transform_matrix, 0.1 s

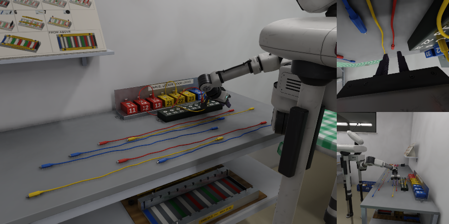R 733 -202 54, 14 -75 -65, 98 18 0, 24. Base. Camera -209 723 511, 79 -49 -36, -52 -85 0
matrix: -0.119 0.984 0.136 0.733 0.634 0.181 -0.752 -0.202 -0.764 -0.003 -0.645 0.054; gripper: 0.024
base: 0.000 0.000 0.000

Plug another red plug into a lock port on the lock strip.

matrix: -0.119 0.984 0.135 0.738 0.634 0.180 -0.752 -0.224 -0.764 -0.003 -0.645 0.043
